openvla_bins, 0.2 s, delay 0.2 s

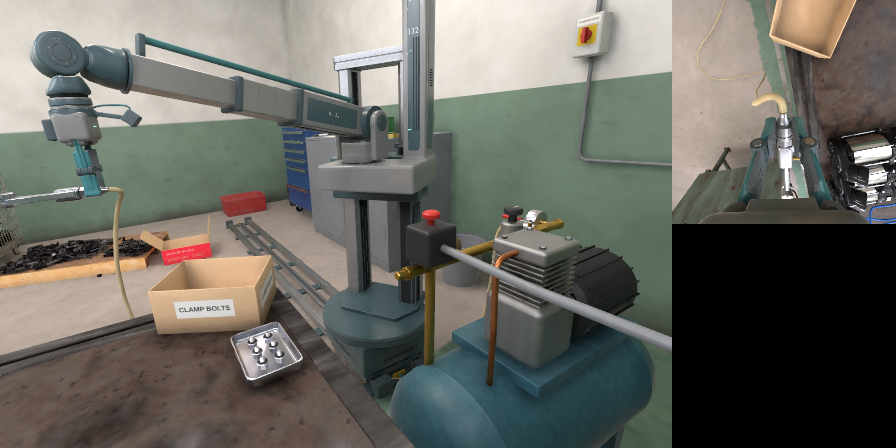R -461 -71 653, 7 95 29, 32 25 -91, 19. Base. Camera 366, -7 -95 -29

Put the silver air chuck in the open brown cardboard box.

152 127 130 130 151 135 0 128 128 128
